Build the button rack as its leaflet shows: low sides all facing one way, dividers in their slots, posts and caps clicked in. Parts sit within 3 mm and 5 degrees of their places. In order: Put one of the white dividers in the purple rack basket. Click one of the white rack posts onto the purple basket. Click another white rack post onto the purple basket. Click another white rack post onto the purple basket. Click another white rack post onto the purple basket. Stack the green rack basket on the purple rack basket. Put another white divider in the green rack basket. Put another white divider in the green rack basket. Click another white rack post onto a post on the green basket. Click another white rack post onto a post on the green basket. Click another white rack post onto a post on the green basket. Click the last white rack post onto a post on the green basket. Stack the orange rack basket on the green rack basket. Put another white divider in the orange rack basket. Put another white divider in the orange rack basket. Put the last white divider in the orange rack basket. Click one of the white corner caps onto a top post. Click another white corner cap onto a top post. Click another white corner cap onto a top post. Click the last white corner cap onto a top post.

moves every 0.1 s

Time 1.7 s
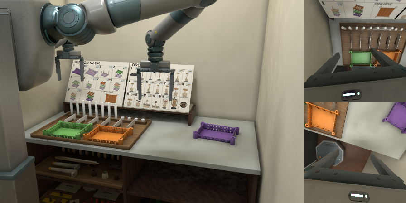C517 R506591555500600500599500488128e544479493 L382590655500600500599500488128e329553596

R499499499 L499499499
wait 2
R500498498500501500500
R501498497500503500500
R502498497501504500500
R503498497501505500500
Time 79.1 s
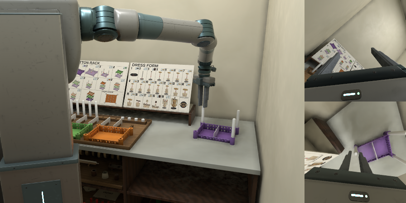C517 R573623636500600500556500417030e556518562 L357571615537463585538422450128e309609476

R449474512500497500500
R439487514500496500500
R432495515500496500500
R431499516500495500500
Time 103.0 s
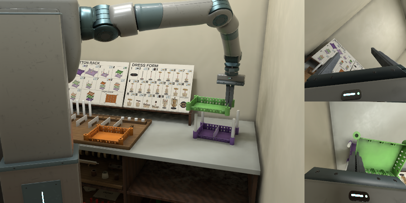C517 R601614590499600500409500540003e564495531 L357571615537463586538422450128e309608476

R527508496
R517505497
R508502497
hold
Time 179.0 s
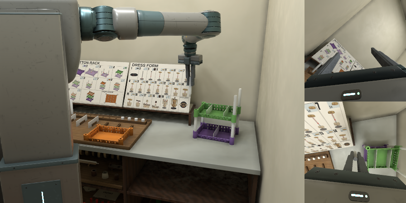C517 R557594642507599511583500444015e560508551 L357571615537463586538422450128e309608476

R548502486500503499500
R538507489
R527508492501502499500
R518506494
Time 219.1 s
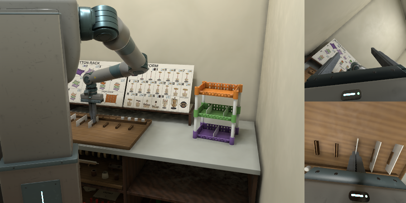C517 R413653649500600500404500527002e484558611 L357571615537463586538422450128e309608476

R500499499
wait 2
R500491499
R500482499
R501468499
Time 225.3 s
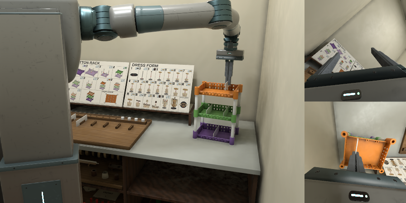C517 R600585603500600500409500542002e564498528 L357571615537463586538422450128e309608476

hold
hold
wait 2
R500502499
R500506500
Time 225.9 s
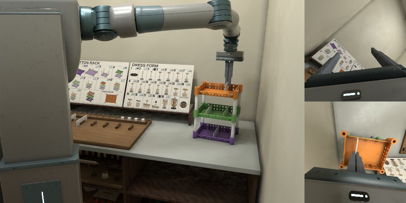C517 R600586604500600500409500542002e564499529 L357571615537463586538422450128e309608476

R500509500
R500509500
hold
hold
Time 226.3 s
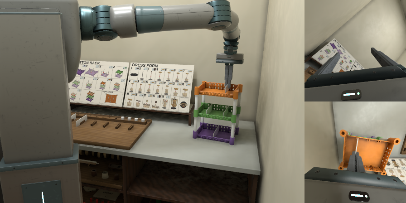C517 R600589604500600500409500542002e564499530 L357571615537463586538422450128e309608476

hold
hold
R499503498
R499507498
R498509498
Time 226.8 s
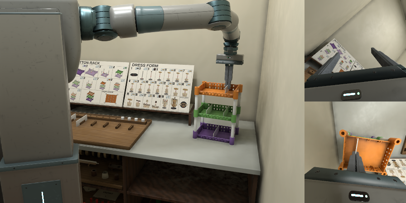C517 R600591604500600500409500542002e564500530 L357571615537463586538422450128e309608476

R499507498500500500512
hold
hold
hold
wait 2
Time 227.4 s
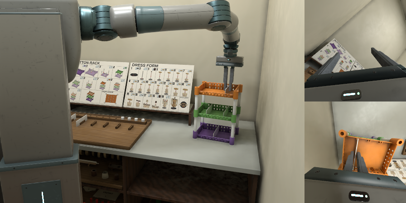C517 R600593604500600500409500542014e564500531 L357571615537463586538422450128e309608476

R499491499e500503497
R498482499
R493470500
R484465502500499500500
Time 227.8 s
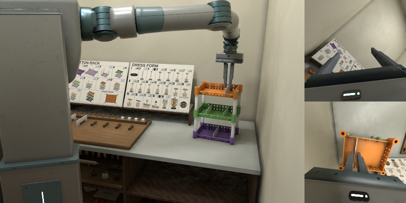C517 R599587604500600500409500542014e564500529 L357571615537463586538422450128e309608477

R466473507
R448486512500499500506
R436497516500499500500
R432501517500498500500e500502503
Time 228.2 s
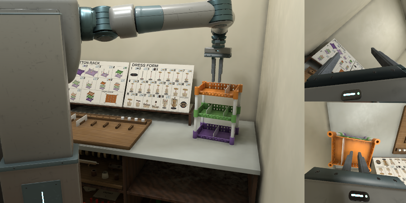C517 R586582607501600500409501541020e564498527 L357571615537463586538422450128e309608477

R430502517
R430503516500498501500
R430504516
R430506516
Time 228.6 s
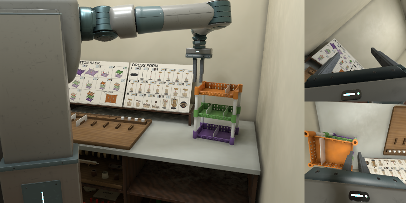C517 R560584614501600500408501539020e564499530 L357571615537463586538422450128e309608477

R431510516500499501500
R433516516500498501500
R434520516
R434522516
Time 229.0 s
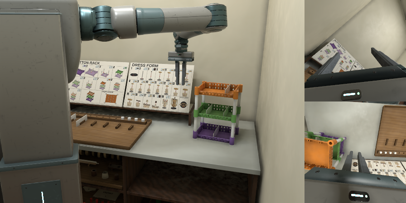C517 R537589619500600500407500537020e563502539 L357571615537463586538422450128e309608477

R434523515500499501500
R434523515501498500500
R434523515
R434523515500498500500
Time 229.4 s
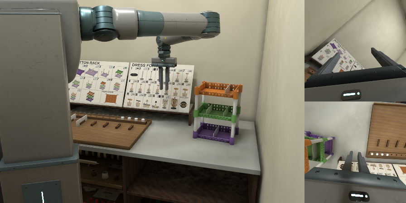C517 R516598625501600500407501536020e560509553 L357571615537463586538422450128e309608477

R434523515e481524549
R434523515
R434522516501499500500
R434523515501498500500
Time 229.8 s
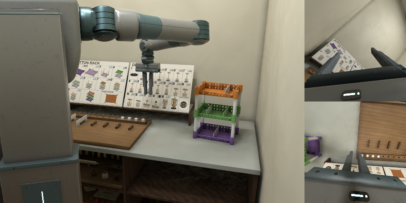C517 R497605629501600499406501535020e552517569 L357571615537463586538422450128e309608477

R435523515
R435523515
R435523516500499501500
R434523516500498501500
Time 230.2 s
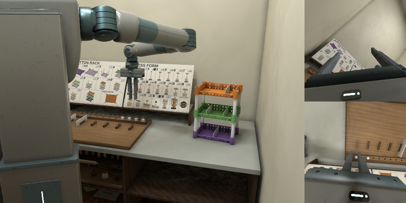C517 R472614635500600499406500533020e541527585 L357571615537463586538422450128e309608476

R434523516
R434523515501498500500e451525541
R435523515e448524539
R435523516501499500500e446523536
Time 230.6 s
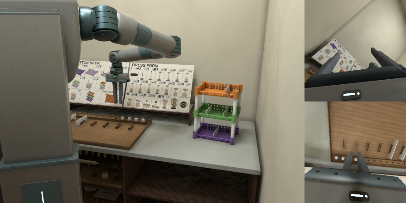C517 R450622641500600499405500531020e525536599 L357571615536463586538422450128e309608476

R435523516501499500500e444524533
R434523516
R434523515501498500500
R435523515
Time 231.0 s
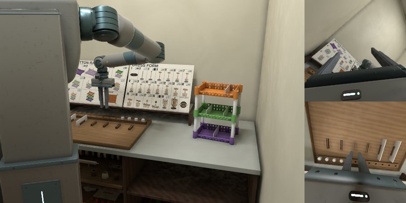C517 R431629645500600500405501530020e505544609 L357571615536463586538422450128e309609476

R435523515
R436523515501499501500
R439522514501498501500
R445521513
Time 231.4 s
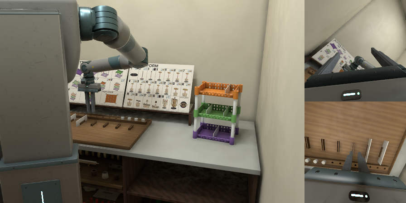C517 R407638651500600499404500528020e484551615 L357571615536463586538422450128e309609476

R454518511
R463515509
R473510507
R482506504
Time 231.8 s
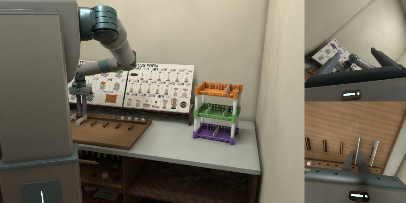C517 R395644654500600500404500528020e469554616 L357571615536463586538422450128e309609476

R490503502
hold
hold
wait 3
R502499499
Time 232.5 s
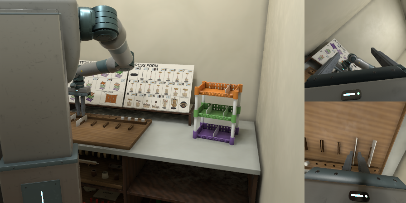C517 R393644655500600500404500528020e466555616 L357571615537463586538422450128e309608476

R502499500
hold
hold
hold
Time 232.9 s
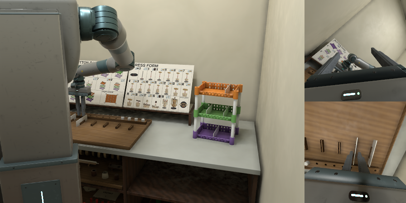C517 R394644655500600500404500528020e467555616 L357571615537463586538422450128e309608476

R500504499
R500511498
R501519498
R501523499
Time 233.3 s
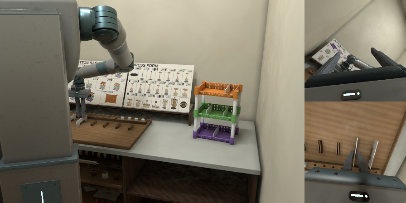C517 R394649655500600500404500528020e466556615 L357571615537463586538422450128e309608476

R501520499500499500500
R500514499
hold
R500502499500500500500
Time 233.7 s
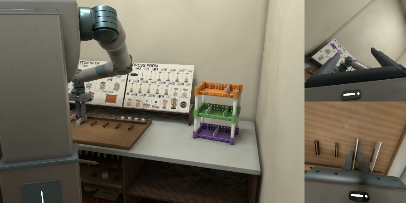C517 R394653655500600500404500527020e464559614 L357571615537463586538422450128e309608476

hold
R501499499500500500480
R500499499
hold
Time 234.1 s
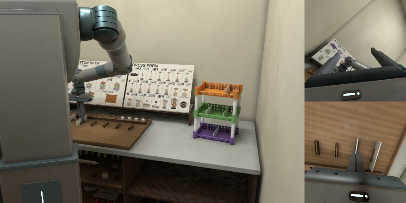C517 R394653655500600500404500527002e464559614 L357571615537463586538422450128e309608476

hold
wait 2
R501491499
R501481499
R502467499
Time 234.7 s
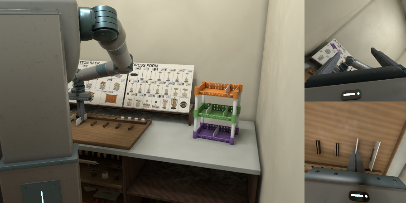C517 R394651654500600500404500527002e465558614 L357571615537463586538422450128e309608476

R506459498
R523456494500501500500e532476507
R541460489
R557466485499502500500
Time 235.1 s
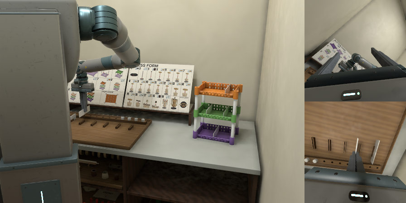C517 R402637653500600501404500528002e474551617 L357571615537463585538422450128e309608476

R565472483
R568474482499502500500
R568475482
R568475482
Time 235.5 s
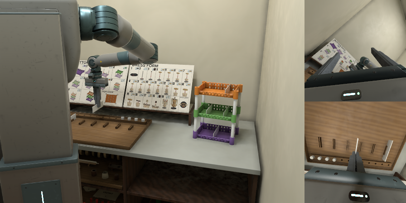C517 R424628648499600501404499529002e497545612 L357571615537463585538422450128e309608476

R567475482499501499500
R567475482499502499500
R567475482
R567475482499502500500e555474467
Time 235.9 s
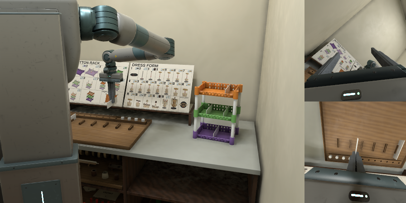C517 R446620642500600500405500531002e517538603 L357571615537463585538422450128e309608476

R567475482e552472465
R566474483500502500500
R566475482
R566475482
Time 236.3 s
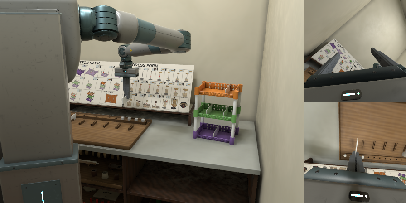C517 R469612637500600501406499533002e535529591 L357571615537463585538422450128e309608476

R566475482499501499500
R566474482499502499500
R566474482
R566474482500502500500
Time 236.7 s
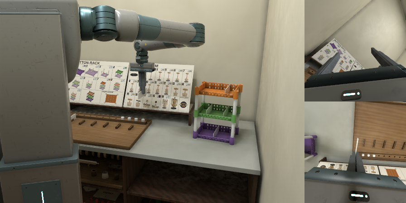C517 R491604632500600500406500535002e549520575 L357571615537463586538422450128e309608476

R566475482
R566475482500502500500
R566474482
R566474482
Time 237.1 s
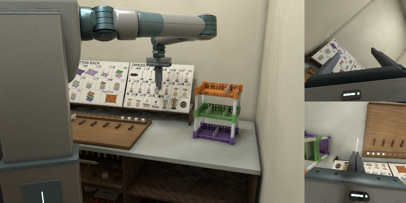C517 R511597627500600500407500536002e558511558 L357571615537463585538422450128e309608476

R566474483500501499500
R566474483500502499500
R566474482
R566474482500502500500e508487462
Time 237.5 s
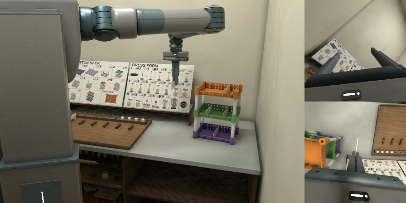C517 R536587621500600500407500538002e562504544 L357571615537463586538422450128e309608477

R566474482
R566476482500502500500
R567478482
R567481482
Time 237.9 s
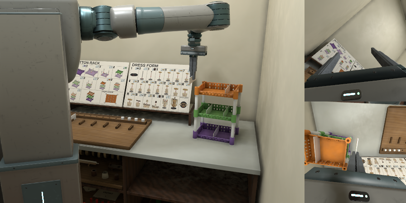C517 R559580616499600500408499539002e564500533 L357571615537463586538422450128e309608476

R568485482500501499500
R564491482500502499500
R560496483
R549502486
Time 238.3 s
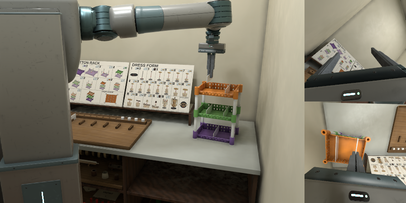C517 R580577611499600500409499541002e564498528 L357571615537463586538422450128e309608477

R540507489
R527508492
R517507495500501499500e500505502
R508504497
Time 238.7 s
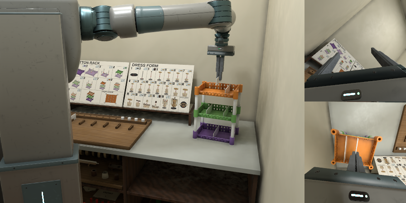C517 R590580609500600500409500542002e564498529 L357571615537463586538422450128e309608477

hold
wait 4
R498498498
hold
R498498498
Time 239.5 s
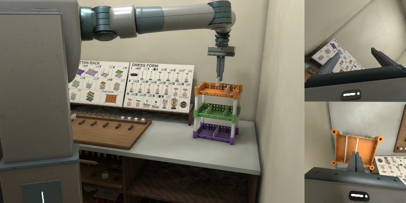C517 R590580608500600500409500542002e564499528 L357571615537463586538422450128e309608477

hold
hold
R498503498
R498508497
R498511497
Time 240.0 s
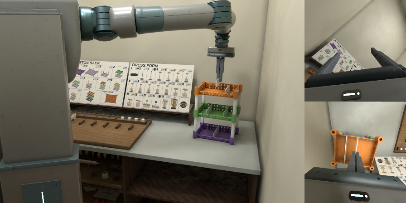C517 R590582608500600500409500542002e564499528 L357571615537463586538422450128e309608477

R499511498
R499509499
R500506500
R500503500
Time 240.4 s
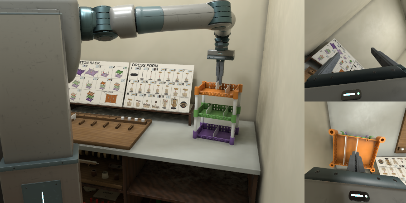C517 R590585608500600500409500542002e564499529 L357571615537463586538422450128e309608477

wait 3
R500500498
R500499498
hold
R501499498
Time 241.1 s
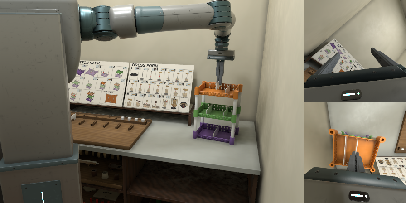C517 R590585608500600500409500542002e564499529 L357571615537463586538422450128e309608477

hold
R501499498
R500499498
R499500498
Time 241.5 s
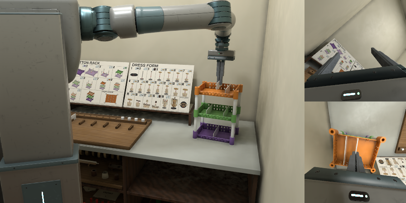C517 R590586608500600500409500542002e564500529 L357571615537463586538422450128e309608477

hold
hold
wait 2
R499502500
R499506501
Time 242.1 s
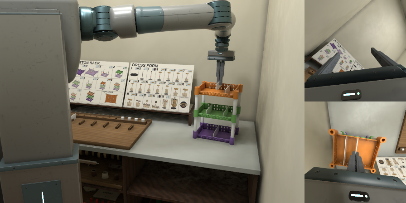C517 R590586608500600500409500542002e564500529 L357571615537463586538422450128e309608477

R499508501
R500508501
hold
R499502499
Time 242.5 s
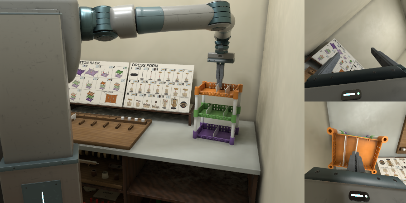C517 R590589609500600500409500542002e564500531 L357571615537463586538422450128e309608477

hold
hold
hold
R499503498
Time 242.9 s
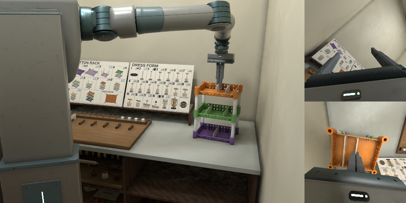C517 R590589609500600500409500542002e564500531 L357571615537463586538422450128e309608477

R499507498
R499508498
R499506498500500500512
R499503498
